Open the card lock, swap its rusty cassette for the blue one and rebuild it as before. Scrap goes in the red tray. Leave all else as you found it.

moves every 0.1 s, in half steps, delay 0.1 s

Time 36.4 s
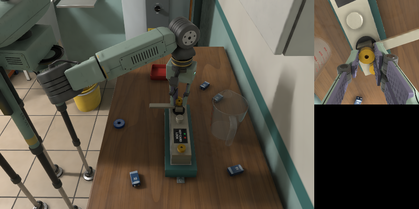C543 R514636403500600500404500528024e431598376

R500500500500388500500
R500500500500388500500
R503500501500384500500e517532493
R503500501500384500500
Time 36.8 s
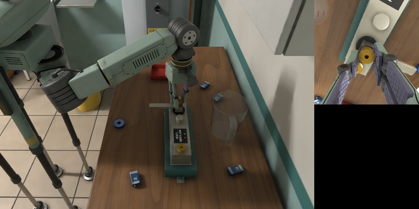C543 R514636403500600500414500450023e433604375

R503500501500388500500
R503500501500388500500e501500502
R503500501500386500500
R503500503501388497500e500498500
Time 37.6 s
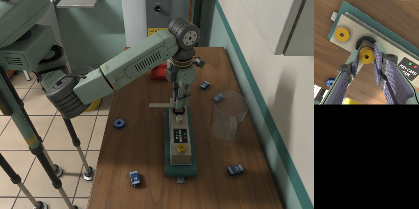C543 R514636402499600500559500419023e435608374

R502500506502386499500e504508499
R502500506502384499500e498498501
R502500508502386499500
R502500508502386499500e502504499
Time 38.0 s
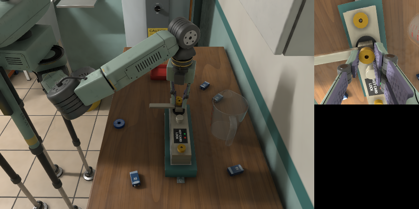C543 R514636402500600499599500489023e435608374

R500500506503386501500e496492501
R500500506503386501500
R500500506500386500500e501498502
R500500506500388500500e496496501
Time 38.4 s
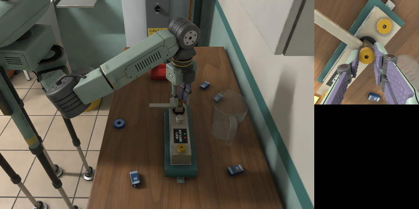C543 R514636402500600500574500567023e435608374

R497500505500390500500
R499500504501410502500
R499498504501434502500
R499496504501456502500
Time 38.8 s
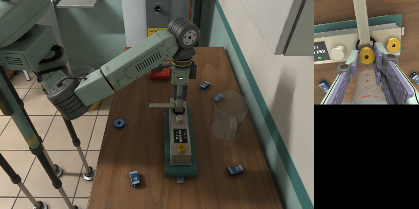C543 R514636402500600499508501600023e436609374

R499496503500472500500
R499498503502484499500
R499498503
hold
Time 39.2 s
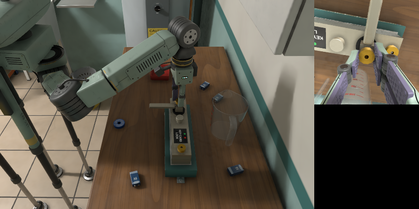C543 R514635402501600500483501599023e436610374

hold
R499482503
R497466505501504502500
R494466521500520500500
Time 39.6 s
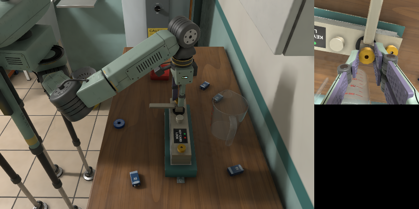C543 R514634403500600500482500598023e436610374

R490480536500540500500
R487504560500564500500
R483526581500582500500e496480508
R482546585500590500500e495484506
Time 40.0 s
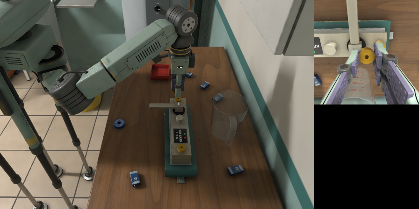C543 R512630410500600500511500599023e437605376

R482560579503594501500e497488505
R484576570503596501500
R486584563502596499500e508512498
R488586556502594499500e515528495
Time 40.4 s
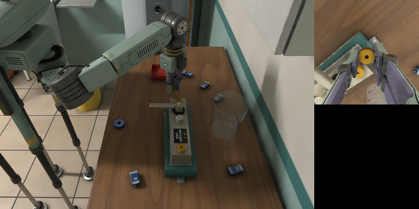C543 R509643427500600499571501570023e436602378

R489590552502594499500e516526497
R491582538502578499500e517536495
R493568525502558499500e517540493
R497548511502534499500e508530493
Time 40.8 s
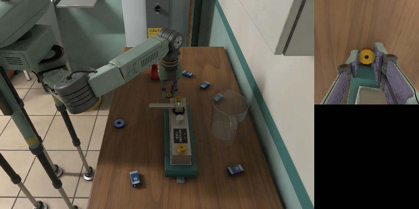C543 R506661438500600500599500513023e440608377

R499530503500512500500
R500514500
hold
hold
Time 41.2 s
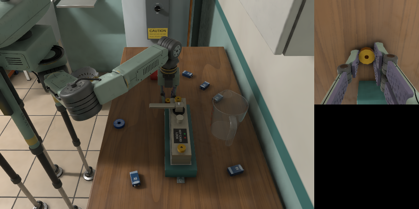C543 R506668439500600500600500499023e441612376

hold
hold
R500500500500500500512
hold
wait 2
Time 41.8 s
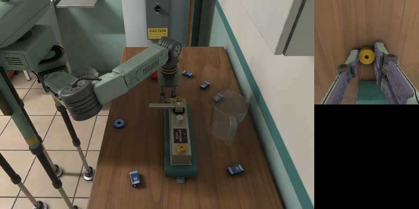C543 R506669439500600500600500499027e441612376

hold
hold
R500490500
R500474500
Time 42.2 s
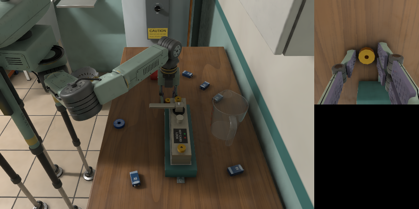C543 R506668439500600500600500499036e441612376

R500454494500490500504
R504438484500468500500
R507426469500446500500
R511420453500426500500
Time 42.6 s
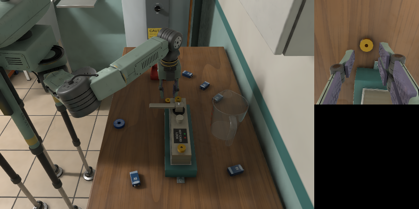C543 R506657437500600500599500514040e440610377

R513416441500414500500
R516422436500412500500
R517424428498410501500e494488502
R516432424498412501500e487470504
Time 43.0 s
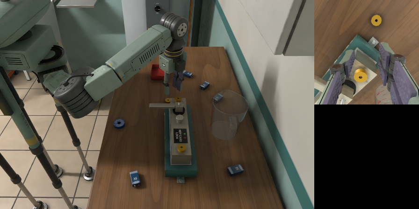C543 R509640424500600501572499569039e439609376

R517444419497414499500e488478502
R518468417497418499500e497502497
R518498430500432500500e500518492
R511524455500452500500e495516489
